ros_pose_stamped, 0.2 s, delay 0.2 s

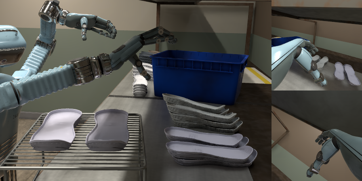R 707 -117 1311, 75 35 -57, 50 27 82, 108, tips 16 23 126, 25 155 127, 6 155 127, -11 156 122, -28 156 103. L 432 226 1348, 49 -56 -67, -82 -56 -13, 108, tips 16 -23 126, 25 -155 127, 7 -155 127, -11 -156 122, -28 -156 103. Camera 779 -1122 1459, -14 96 -24, 99 14 2
right_pose: {position: {x: 0.7068, y: -0.1173, z: 1.3110}, orientation: {x: 0.465, y: 0.754, z: 0.387, w: 0.256}}
right_gripper: {position: 0.1080}
right_thumb: {thumb_x: 0.0161, thumb_y: 0.0228, thumb_z: 0.1263}
right_index: {index_x: 0.0249, index_y: 0.1552, index_z: 0.1273}
right_middle: {middle_x: 0.0065, middle_y: 0.1551, middle_z: 0.1273}
right_ring: {ring_x: -0.0114, ring_y: 0.1559, ring_z: 0.1224}
right_little: {little_x: -0.0280, little_y: 0.1559, little_z: 0.1030}
left_pose: {position: {x: 0.4321, y: 0.2259, z: 1.3483}, orientation: {x: 0.797, y: -0.450, z: 0.380, w: 0.134}}
left_gripper: {position: 0.1080}
left_thumb: {thumb_x: 0.0161, thumb_y: -0.0229, thumb_z: 0.1263}
left_index: {index_x: 0.0249, index_y: -0.1552, index_z: 0.1273}
left_middle: {middle_x: 0.0065, middle_y: -0.1551, middle_z: 0.1273}
left_ring: {ring_x: -0.0113, ring_y: -0.1558, ring_z: 0.1224}
left_little: {little_x: -0.0280, little_y: -0.1557, little_z: 0.1031}

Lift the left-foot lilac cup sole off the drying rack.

right_pose: {position: {x: 0.7073, y: -0.1171, z: 1.2734}, orientation: {x: 0.511, y: 0.774, z: 0.241, w: 0.286}}
right_index: {index_x: 0.0249, index_y: 0.1553, index_z: 0.1273}
right_middle: {middle_x: 0.0066, middle_y: 0.1551, middle_z: 0.1273}
right_ring: {ring_x: -0.0114, ring_y: 0.1558, ring_z: 0.1225}
left_pose: {position: {x: 0.4316, y: 0.2259, z: 1.3485}, orientation: {x: 0.796, y: -0.450, z: 0.381, w: 0.134}}
